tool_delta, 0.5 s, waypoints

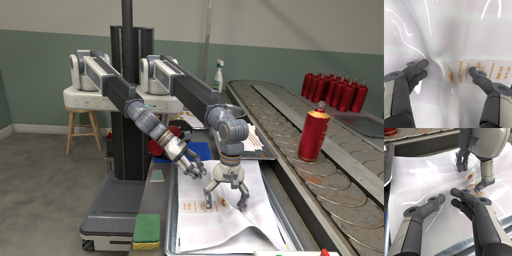R 61 458 722, 77 58 -24, -30 -1 -96, 9, tips 0 -14 146, 12 13 147, -12 13 147. L 137 511 622, 1 100 -7, -100 1 -4, 79, tips 0 49 145, 12 -45 147, -12 -49 145. Camera 529, 3 38 92, 100 -7 0

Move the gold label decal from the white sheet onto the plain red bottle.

R500500500500500500501t500500500i500500500m500500500 L500490502500500501455t500482500i500516499m500516501
